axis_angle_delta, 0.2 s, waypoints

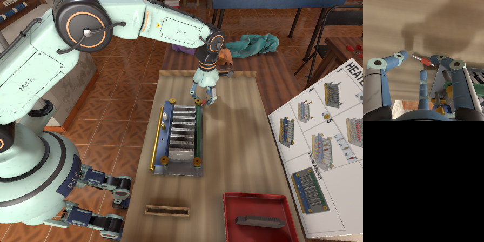R 537 306 44, 0 0 -100, -41 -91 0, 47, tips 0 -45 147, 21 12 146, -21 13 147. Base. Camera 488 -250 566, -6 63 -77, 100 5 -3

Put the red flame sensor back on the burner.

position: 0.0 0.0 -1.1; rotation: 0.39 -0.67 -0.63 0.1; gripper: 4.7; thumb: 0.0 0.0 0.0; index: 0.0 0.1 0.1; middle: 0.0 0.0 0.0
base: 0.0 0.0 0.0
